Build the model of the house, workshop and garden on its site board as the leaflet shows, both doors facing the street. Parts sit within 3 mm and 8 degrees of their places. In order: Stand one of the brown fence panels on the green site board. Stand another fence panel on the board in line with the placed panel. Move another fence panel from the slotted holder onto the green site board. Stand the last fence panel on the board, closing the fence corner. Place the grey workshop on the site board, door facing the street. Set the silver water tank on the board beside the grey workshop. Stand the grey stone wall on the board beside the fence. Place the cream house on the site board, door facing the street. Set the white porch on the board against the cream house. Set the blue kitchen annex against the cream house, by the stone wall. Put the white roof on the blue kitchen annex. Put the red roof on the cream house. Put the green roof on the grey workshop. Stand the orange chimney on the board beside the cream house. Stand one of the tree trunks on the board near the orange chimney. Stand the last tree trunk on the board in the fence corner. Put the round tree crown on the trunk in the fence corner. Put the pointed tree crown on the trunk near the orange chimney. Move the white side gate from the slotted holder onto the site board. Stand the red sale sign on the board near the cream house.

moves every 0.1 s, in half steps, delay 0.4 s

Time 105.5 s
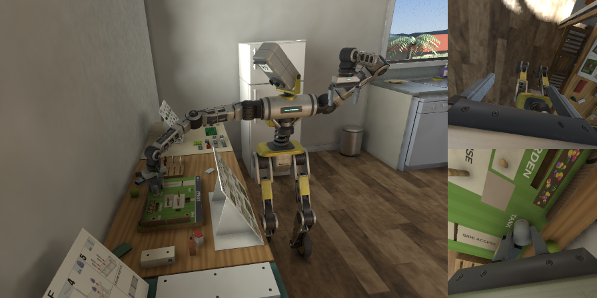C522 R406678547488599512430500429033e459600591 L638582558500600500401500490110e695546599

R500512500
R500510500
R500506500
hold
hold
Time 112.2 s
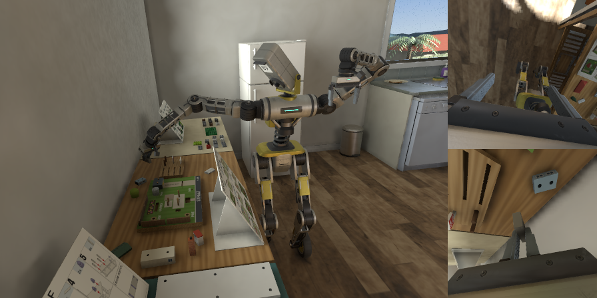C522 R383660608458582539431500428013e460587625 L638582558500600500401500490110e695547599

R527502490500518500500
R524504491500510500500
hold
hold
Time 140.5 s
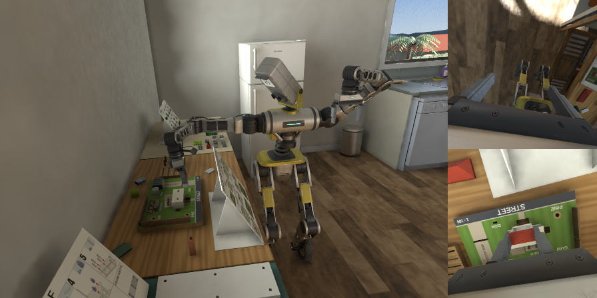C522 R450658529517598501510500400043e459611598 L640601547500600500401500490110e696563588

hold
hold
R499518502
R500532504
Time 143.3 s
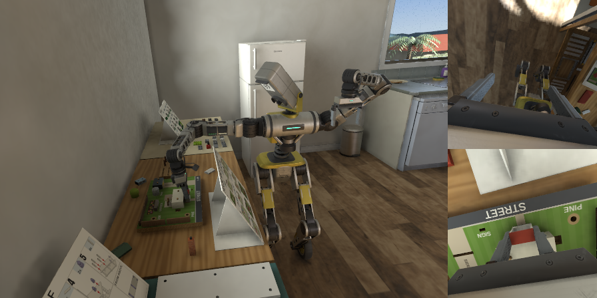C522 R450678529517598501510500400043e459616598 L640603547500600500401500490110e696568588

R500508500
hold
R500502500
hold
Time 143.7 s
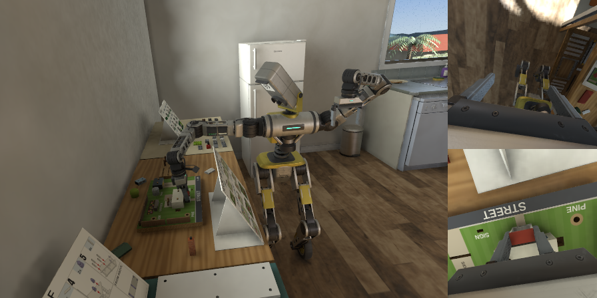C522 R450680530517599501510500400043e459616598 L640603547500600500401500490110e696568588

hold
R500500500500500500511
hold
hold
hold
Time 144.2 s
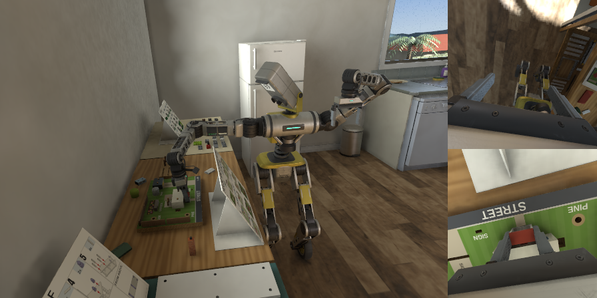C522 R450681530517598501510499400043e459616598 L640603547500600500401500490110e696568588

R500492500
R500476500
R495456504
R484440512502502501500
R461442528500508507500
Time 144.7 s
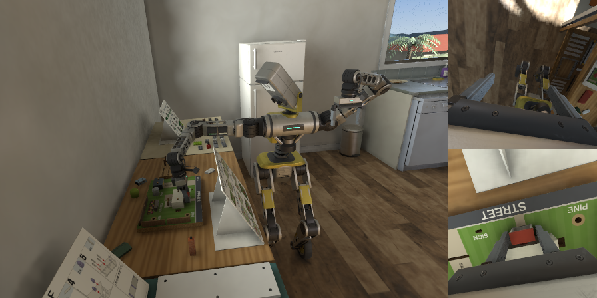C522 R450681530517598501510500400054e459616598 L640603547500600500401500490110e696568588

R433462549498518515500e501502542
R416482562500524521500
R410494568500528523500
R407498569502528524506
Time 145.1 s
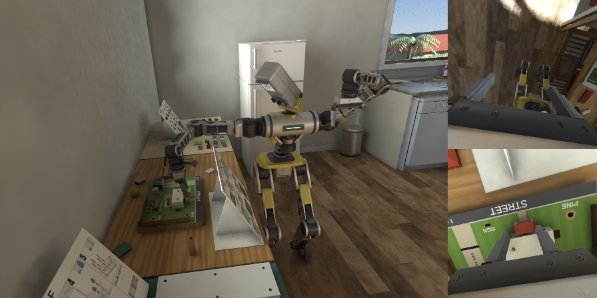C522 R447671531516599501508500400054e459616599 L640603547500600500401500490110e696568588

R407500569504528525500
R409504570507528525511
R409506570507528525500e506500522
R408506572507528525506
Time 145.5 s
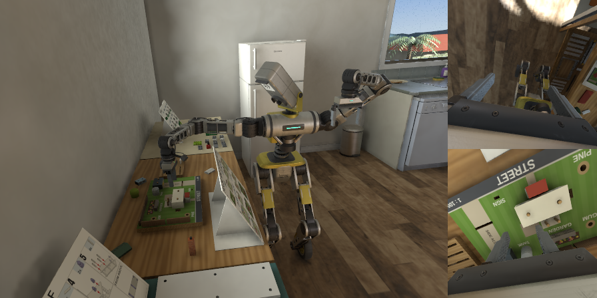C522 R429667545501600499490499401054e460615609 L640604547500600500401500490110e696568588

R408508572508528523500
R410510573509528524503
R411514571512528523500
R414518570512528523500
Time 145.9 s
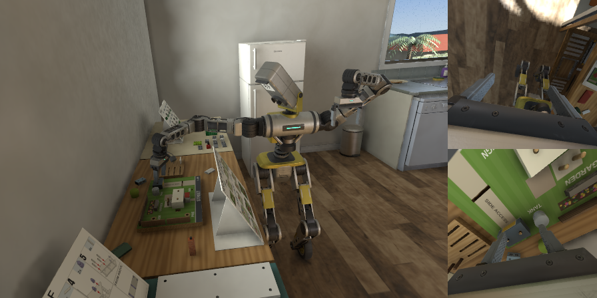C522 R409668560483598505469500405073e461614615 L640604547500600500401500490110e696568588

R415524569513528521500
R426532561512524519500
R441540547510518515500
R460538530507512508500
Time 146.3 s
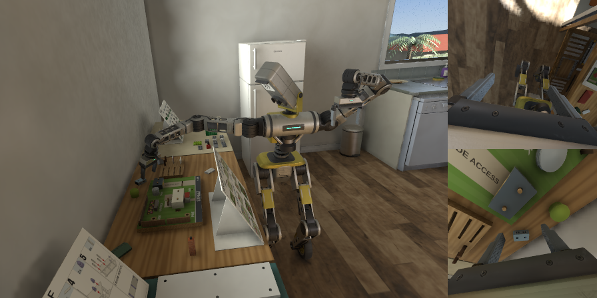C522 R389670576470594518449500414076e461613614 L640603547500600500401500490110e696568588

R479530513
R492520502501500503500
R498510499
hold
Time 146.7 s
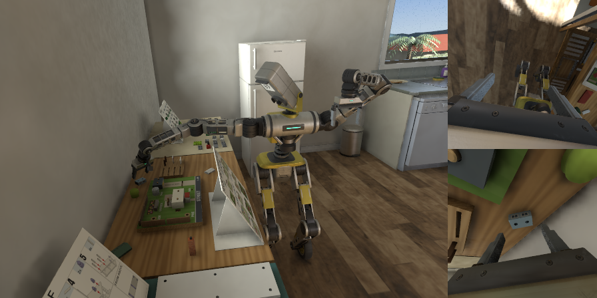C522 R375678589463587531436500423076e459615604 L640603547500600500401500490110e696568588

hold
hold
R502512501
R501522503
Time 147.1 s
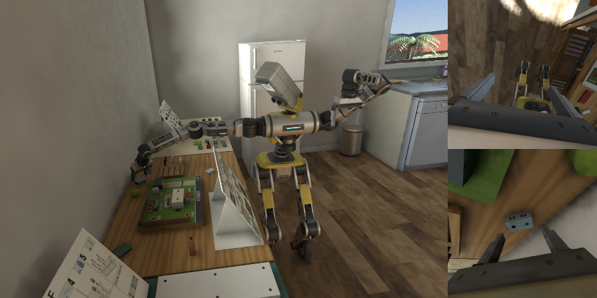C522 R373681590462587532435500424076e459617600 L640603547500600500401500490110e696568588

R500528500
R500528500e501516487
R500520500
R501512498
R500504500
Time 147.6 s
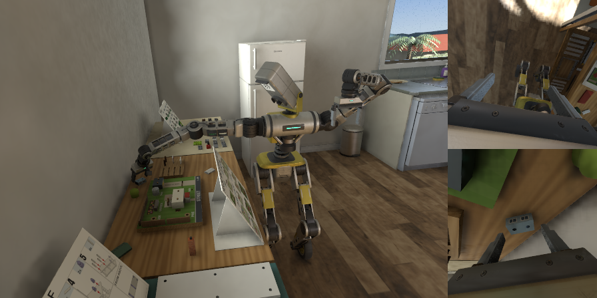C522 R373684590462587532435500424076e459618599 L640603547500600500401500490110e696568588

hold
hold
R500500500500500500460
R500502500500500500460
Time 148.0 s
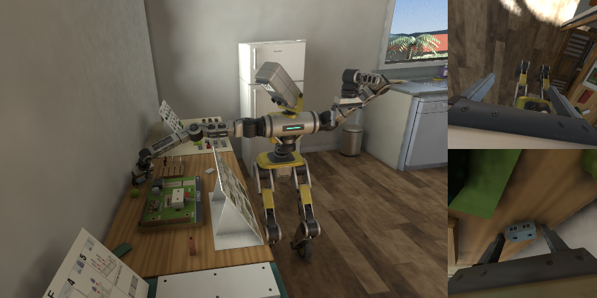C522 R373688590462587532435500424076e459620597 L640603547500600500401500490110e696568588

R500502500500500500460
R500500500500500500490
R500500500500500500490
R500500500500500500490
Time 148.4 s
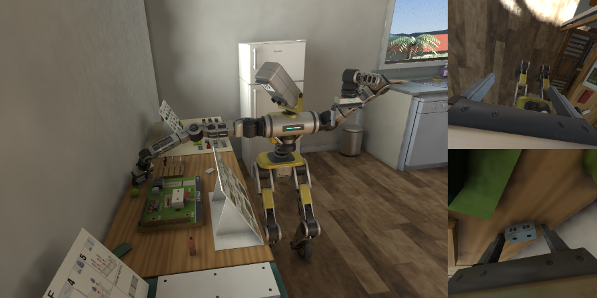C522 R373688590462587532435500424072e459620597 L640603547500600500401500490110e696568588

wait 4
R500484500
R503464499
R508440493500498500500
R513424482500494500500
R527418465500492500500
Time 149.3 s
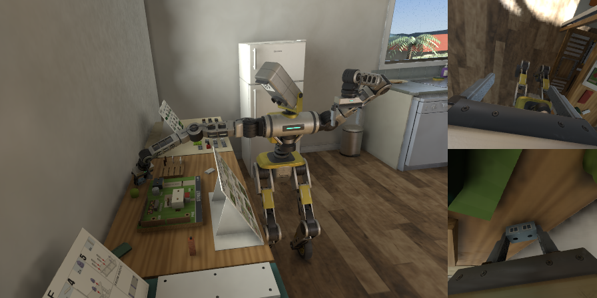C522 R373688590462587532435500424053e459620597 L640603547500600500401500490110e696568588

R541424448500492500500e504478532
R552438433500492500500e504486521
R560454424500492500500e500496507 L500500500
R565466419500492500500
